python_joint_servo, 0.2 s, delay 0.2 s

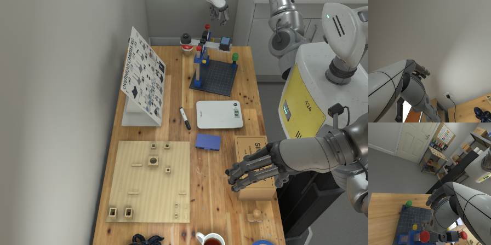R joints 44 117 -94 72 -46 95 -1, 205 -724 295, 1 -1 -100, -66 75 -1, 40, tips 14 23 134, 25 78 135, 7 79 135, -11 43 71. L joints 62 106 5 133 -87 87 -122, 384 286 659, 49 4 -87, -87 -1 -49, 104, tips 9 10 133, 25 -112 135, 6 -113 135, -11 -113 131. Torso joints 925. Base. Camera 571 541 1229, -9 -58 -81, -99 16 0
right.servo_j([0.764, 2.041, -1.643, 1.255, -0.803, 1.664, -0.011])
right.gripper.move(0.040)
right.move_thumb(0.014, 0.023, 0.134)
right.move_index(0.025, 0.078, 0.135)
right.move_middle(0.007, 0.079, 0.135)
right.move_ring(-0.011, 0.043, 0.071)
left.servo_j([1.083, 1.854, 0.084, 2.316, -1.520, 1.525, -2.134])
left.gripper.move(0.104)
left.move_thumb(0.009, 0.010, 0.133)
left.move_index(0.025, -0.112, 0.135)
left.move_middle(0.006, -0.113, 0.135)
left.move_ring(-0.011, -0.113, 0.131)
torso.move(0.925)
base.move(0.000, 0.000, 0.000)

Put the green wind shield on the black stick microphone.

right.servo_j([0.798, 2.089, -1.519, 1.560, -0.987, 1.637, 0.038])
right.move_thumb(0.014, 0.022, 0.134)
right.move_middle(0.007, 0.078, 0.135)
left.servo_j([1.085, 1.857, 0.081, 2.317, -1.518, 1.522, -2.133])
